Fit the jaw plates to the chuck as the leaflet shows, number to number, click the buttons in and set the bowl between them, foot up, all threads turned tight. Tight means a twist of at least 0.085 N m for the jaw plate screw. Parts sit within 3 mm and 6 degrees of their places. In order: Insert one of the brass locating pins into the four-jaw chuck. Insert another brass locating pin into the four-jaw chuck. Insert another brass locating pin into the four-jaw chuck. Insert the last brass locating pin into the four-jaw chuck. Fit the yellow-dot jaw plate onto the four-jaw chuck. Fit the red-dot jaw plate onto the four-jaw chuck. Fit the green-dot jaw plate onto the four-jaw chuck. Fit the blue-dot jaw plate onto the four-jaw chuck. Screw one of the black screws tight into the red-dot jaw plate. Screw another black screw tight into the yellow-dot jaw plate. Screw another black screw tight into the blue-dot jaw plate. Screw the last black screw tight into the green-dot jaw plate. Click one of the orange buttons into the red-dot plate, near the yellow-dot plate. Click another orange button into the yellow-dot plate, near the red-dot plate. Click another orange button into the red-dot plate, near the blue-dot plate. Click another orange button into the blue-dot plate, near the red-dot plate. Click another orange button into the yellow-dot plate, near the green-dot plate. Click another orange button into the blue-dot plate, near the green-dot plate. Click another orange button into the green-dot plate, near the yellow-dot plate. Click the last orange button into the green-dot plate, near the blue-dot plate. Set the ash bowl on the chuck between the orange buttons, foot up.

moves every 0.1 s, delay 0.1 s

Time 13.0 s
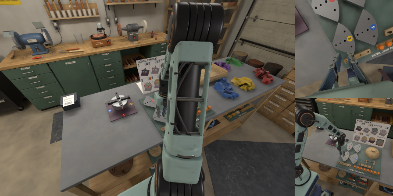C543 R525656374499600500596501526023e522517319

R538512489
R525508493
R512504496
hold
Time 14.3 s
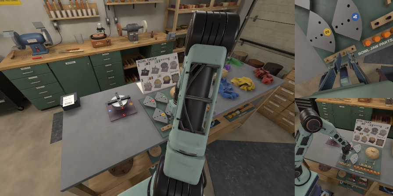C543 R543666368500600500597500526023e531521322

R500508500
hold
R500500500
R500500500500500500477
hold
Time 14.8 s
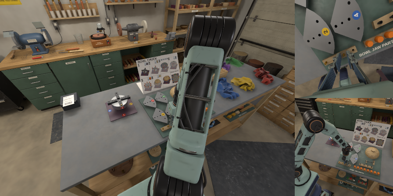C543 R543669368500600500597500526023e532523324

hold
hold
hold
hold
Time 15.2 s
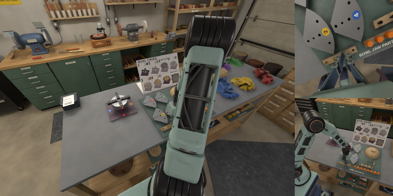C543 R543669368500600500597500526007e532523324

hold
hold
R500488500
R497477501
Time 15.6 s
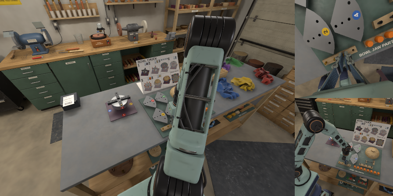C543 R543669368500600500597500526006e532523324

R484470508
R470471518
R458475528
R449481532
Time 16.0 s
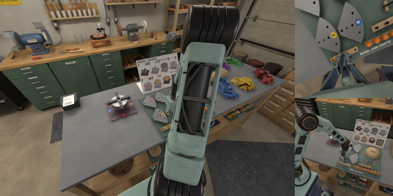C543 R536657373500600500597500526006e526518319

R446484534
R446485534
R447485533
R447484533
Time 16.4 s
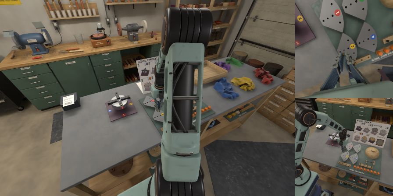C543 R514650387500600499597500526006e516519322

R447484534
R446485535
R446487534
R446489534
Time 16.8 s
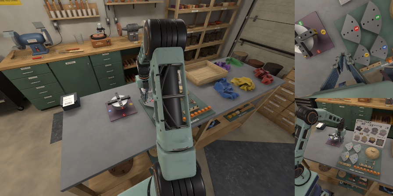C543 R491643402500600499597500526006e506526329

R448492533
R451494532
R462497525
R476498516
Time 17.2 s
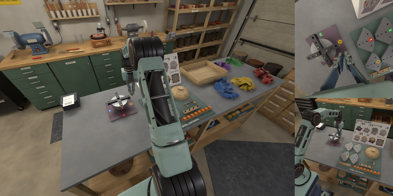C543 R468639416501600499596500526006e495539338

R489498508
R497499503
hold
hold
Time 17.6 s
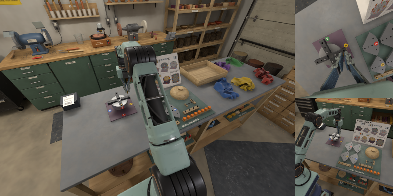C543 R461639421500600500596500526006e491544341

hold
hold
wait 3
R500507500
R500513501
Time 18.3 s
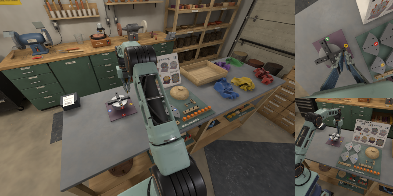C543 R462639421500600500596500527006e491544341

R500517501
R501515500
R501513500
R500509500
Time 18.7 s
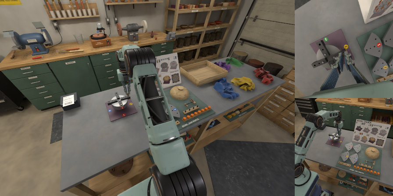C543 R462645421500600500596500527006e491546343

R500505500
R500503500
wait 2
R500502500
R500501501
R500502501
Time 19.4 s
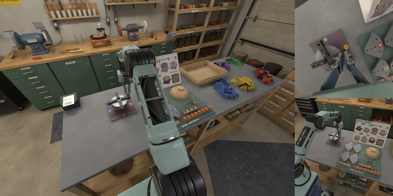C543 R462647421500600500596500527006e491547343

R500503501
hold
hold
R500502500
R500501500
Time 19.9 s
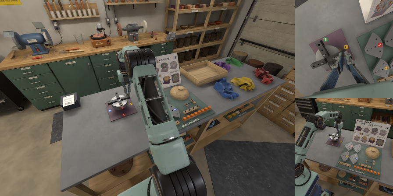C543 R462647421500600500596500527006e491547343

R500502500
R500503500
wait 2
R500502501
R501501501
R501502501
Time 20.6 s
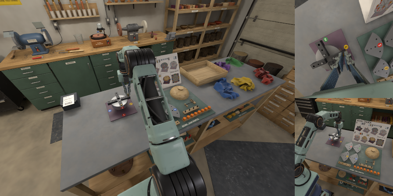C543 R462647421500600500596500527006e491547343

R501503501
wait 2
R500500501
R500497501
R500496500
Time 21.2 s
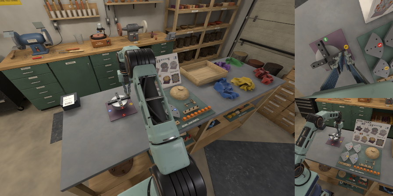C543 R462647421500600500596500527006e491547343

R500498498
R499501498
R499503500
R500504501
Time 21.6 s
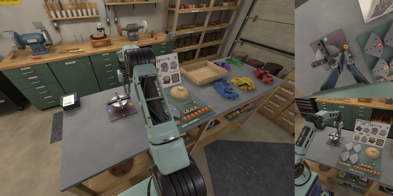C543 R462646421500600500596500526007e491546343

R500504500
hold
R500501500
hold
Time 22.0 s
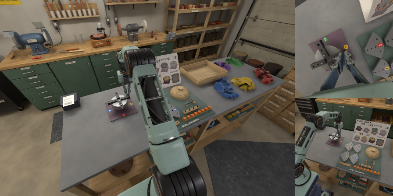C543 R462648421500600500596500526007e491547343

hold
R500505500
R500509500
R500508500
R500502500500500500513
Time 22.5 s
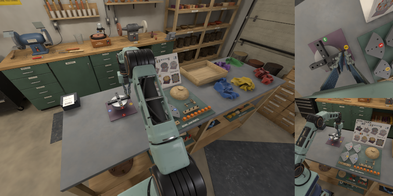C543 R462650421500600500596500527007e491548343

hold
R500500500
hold
hold
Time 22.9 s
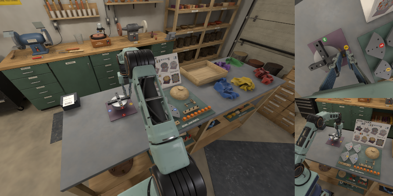C543 R462650421500600500596500527020e490548344

hold
hold
R500490500
R503480498500500500503
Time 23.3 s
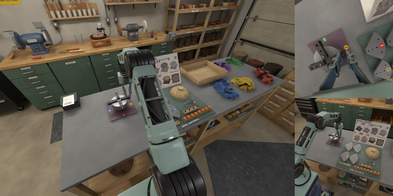C543 R462650421500600500596500527020e490548344

R515479488
R530487476
R542496468
R547503464
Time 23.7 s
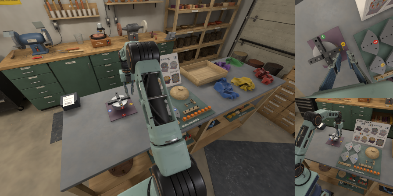C543 R468643416500600500596500526023e495538338

R548509462
R548511462
R548513463
R547515463
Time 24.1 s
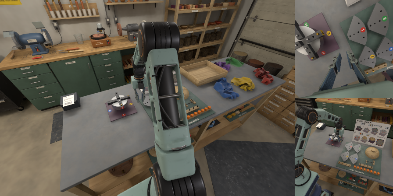C543 R489646400500600501596500526023e505525328

R547517463
R546517464
R547517464
R547518464e523494492
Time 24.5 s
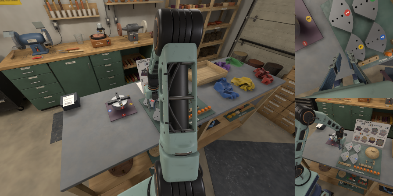C543 R509653384499600501597500526023e514519322

R544518466e523496494
R541516469e521498495
R531512476
R520508485
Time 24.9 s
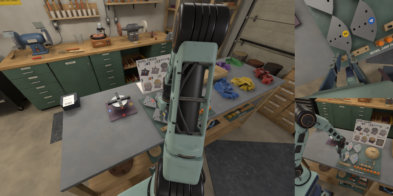C543 R526659370499600500596501526023e524517318

R510504493
hold
hold
hold
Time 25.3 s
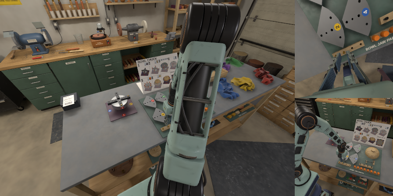C543 R534662364499600500597500526023e527517318

hold
hold
hold
R500507500
R500514500
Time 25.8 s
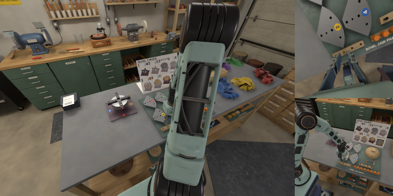C543 R534662364500600500597500526023e527517318

R500516500
R500514500
R500508500
hold
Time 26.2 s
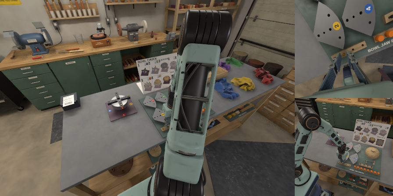C543 R534668364500600500597500526023e527520322

hold
R500500500500500500477
hold
hold
hold
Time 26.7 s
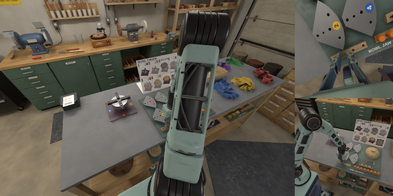C543 R534669364500600500597500526016e527521323

hold
hold
hold
hold
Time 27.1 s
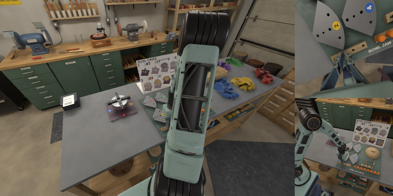C543 R534669364500600500597500526007e527521323

R500488500
R497475501
R483467506
R466465512
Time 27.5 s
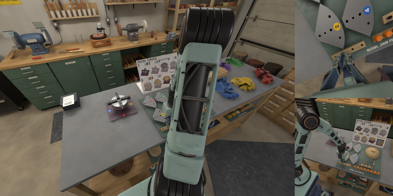C543 R533664364500600500597500526006e526518319

R453470518
R444474521
R440479522500500500500
R440483522
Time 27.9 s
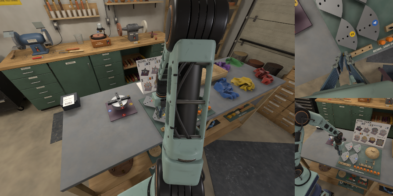C543 R515650372500600500597500526006e517514314

R439485523
R439487523
R437489524
R438490523
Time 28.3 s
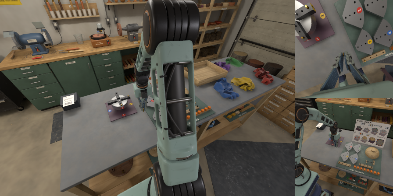C543 R488644382501600500596499526006e506516317

R438492523
R438494524
R438497524
R439498523
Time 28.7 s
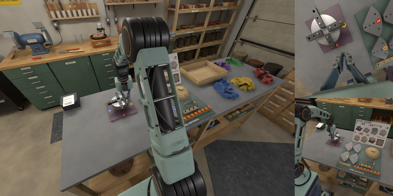C543 R461640392501600499596499526006e494524324

R440498523
R444498522
R457498518
R471498512
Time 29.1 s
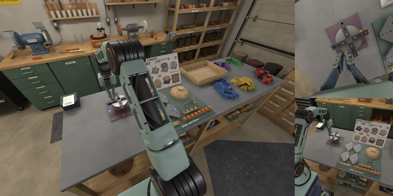C543 R436639402501600499596499526006e480539333

R487499506
R496499502
hold
hold
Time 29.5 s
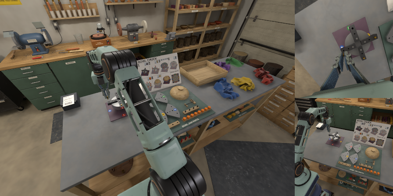C543 R428639405501600500596499526006e476545335

hold
hold
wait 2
R500507501
R500514501
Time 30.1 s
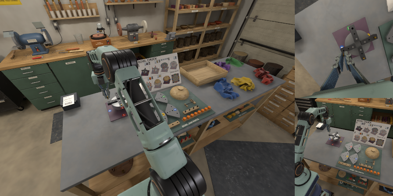C543 R428639405500600500596500527006e476545335

R500517501
R500514500
R500512500
R500510500
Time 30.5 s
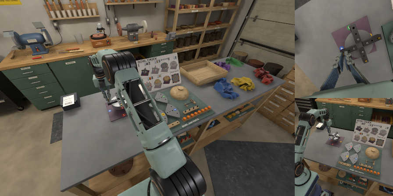C543 R428646405500600500596500527006e475547336

R500506500
hold
hold
R500504500
R500509500
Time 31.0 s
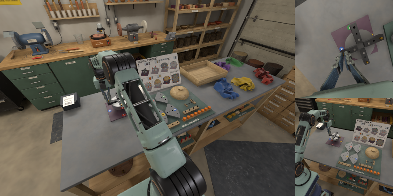C543 R428648405500600500596500527006e475548336

R500508500
R500503500500500500513
R500500500
hold
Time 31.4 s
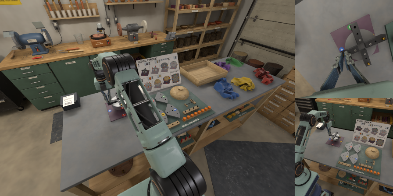C543 R428651405500600500596500527007e475549337

hold
hold
hold
hold
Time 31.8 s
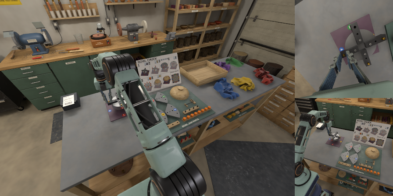C543 R428651405500600500596500527020e475549337

R500489500
R503479498500500500503
R519479491501502500500
R538487483501504500500
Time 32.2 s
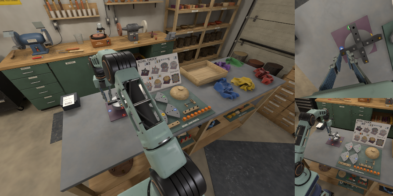C543 R428646405500600500596500527021e475547336

R550494477501505500500
R556499474501506500500
R557503473501506500500
R558504473501506500500
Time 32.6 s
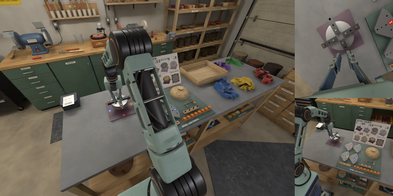C543 R451643395500600503598500518023e487530327

R558505473500507499500
R559506473500507499500
R557507474501506500500
R558508473501506500500
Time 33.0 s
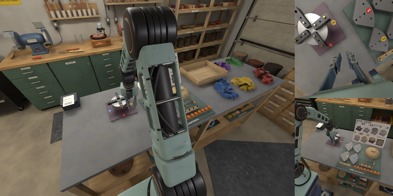C543 R473645384500600505600500510023e498518317

R557509473500506499500
R557510474500506499500
R557511475501506500500
R556514475501506500500
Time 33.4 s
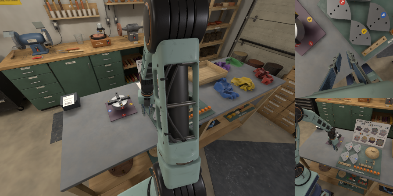C543 R501649371500600507600500499023e508512310

R551521476501506500500
R542527481501505499500
R530526486500503499500
R518519492
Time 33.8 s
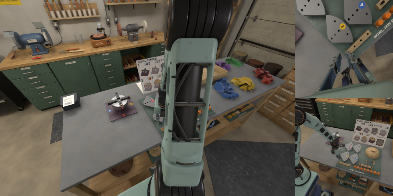C543 R522658361500600509600500491023e516512310

R508510496500501500500
R502503499
hold
hold
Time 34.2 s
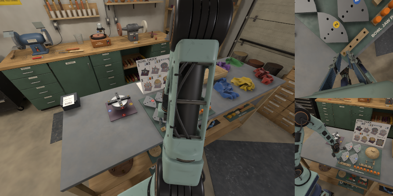C543 R525662360500600509600501490023e520514313

hold
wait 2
R500507500
R500514500
R499516500
